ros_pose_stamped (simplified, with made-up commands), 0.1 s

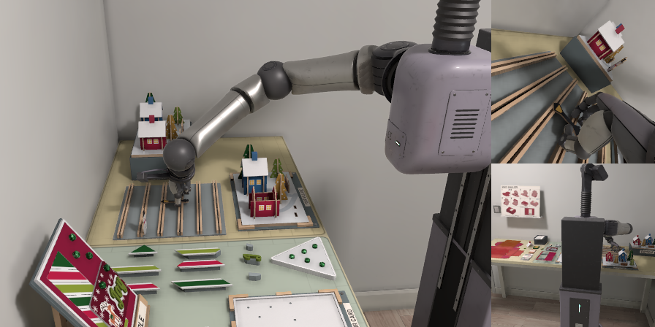R 542 -261 6, 0 -1 -100, -1 -100 1, 7, tips 14 25 90, 15 53 91, 6 36 62, -8 34 55. Base. Camera 488 796 614, -10 -90 -43, -99 10 1
pose: {position: {x: 0.5421, y: -0.2612, z: 0.0063}, orientation: {x: 1.000, y: -0.004, z: 0.002, w: 0.003}}
gripper: {position: 0.0071}
thumb: {thumb_x: 0.0143, thumb_y: 0.0252, thumb_z: 0.0899}
index: {index_x: 0.0147, index_y: 0.0534, index_z: 0.0913}
middle: {middle_x: 0.0056, middle_y: 0.0364, middle_z: 0.0623}
ring: {ring_x: -0.0084, ring_y: 0.0340, ring_z: 0.0555}
base: {forward: 0.0000, left: 0.0000, turn_left: 0.000}

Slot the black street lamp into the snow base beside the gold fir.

pose: {position: {x: 0.5423, y: -0.2614, z: 0.0064}, orientation: {x: 1.000, y: -0.004, z: 0.001, w: 0.003}}
gripper: {position: 0.0075}
thumb: {thumb_x: 0.0153, thumb_y: 0.0251, thumb_z: 0.0910}
index: {index_x: 0.0146, index_y: 0.0536, index_z: 0.0914}
middle: {middle_x: 0.0055, middle_y: 0.0364, middle_z: 0.0624}
ring: {ring_x: -0.0084, ring_y: 0.0340, ring_z: 0.0556}
base: {forward: -0.0001, left: 0.0001, turn_left: 0.000}
